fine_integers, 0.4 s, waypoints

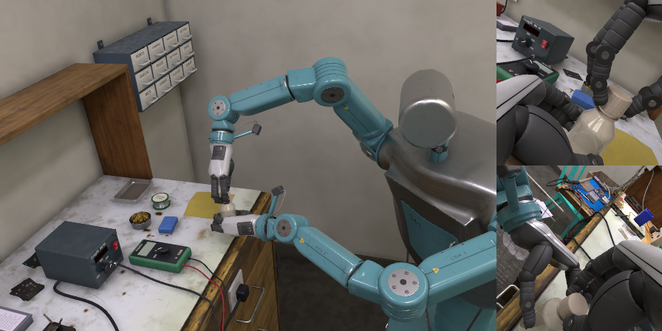R 640 -268 117, 0 1 -100, 66 76 0, 16, tips 9 29 123, 23 61 124, 4 61 125. L 642 -267 56, -10 -94 -34, -99 10 1, 34, tips 14 -21 124, 21 -70 125, 4 -71 126. Camera 962 690 772, -33 -81 -49, -90 42 -9
64029,-26812,11727,-10976,-29393,-63,1644,920,2925,12322,2265,6052,12430,378,6087,12522,64235,-26690,5579,13711,-15116,9594,3446,1440,-2084,12389,2119,-7001,12542,437,-7059,12566

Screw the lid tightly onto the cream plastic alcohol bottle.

64124,-26893,11714,-13064,-28519,30,167,2545,5735,11264,2028,4562,11836,449,4922,12027,64293,-26707,5260,13803,-15096,9617,1958,1615,-5116,11424,2021,-4872,11844,395,-5830,12184
